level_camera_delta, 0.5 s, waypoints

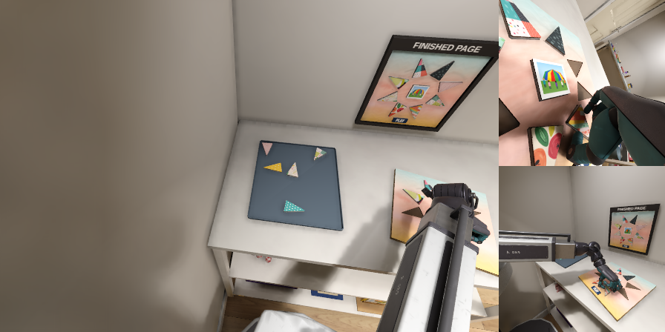R 659 758 300, 4 93 -36, 99 0 12, 18, tips 17 22 105, 17 75 105, 7 35 80, -8 30 73, -17 30 63. Base. Camera 770, 0 78 62, 100 0 0

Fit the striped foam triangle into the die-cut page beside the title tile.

R490501496500500500501t500500500i499500500m499501507r500501504l500502507 B500500500
